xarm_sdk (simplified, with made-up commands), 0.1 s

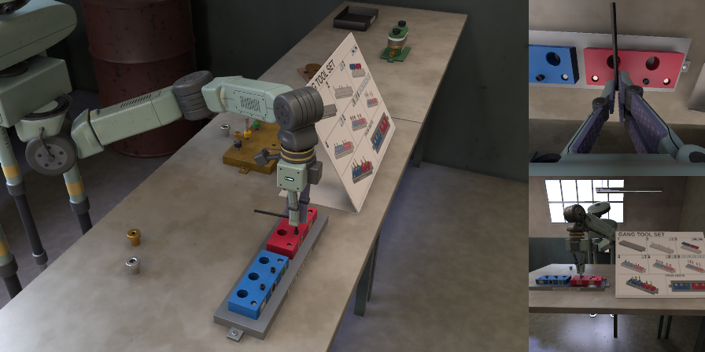R 828 25 94, 0 0 -100, -3 100 0, 4. Base. Camera 1118 -764 767, -34 75 -56, 91 41 -1
arm.set_servo_cartesian([828.1, 25.0, 94.1, -179.8, 0.1, -178.0])
arm.set_gripper_position(26)
base.move(0.0, 0.0, 0.0)

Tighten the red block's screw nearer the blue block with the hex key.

arm.set_servo_cartesian([827.9, 23.3, 99.6, -179.9, 0.1, -159.7])
arm.set_gripper_position(0)
base.move(-0.1, 0.0, 0.0)
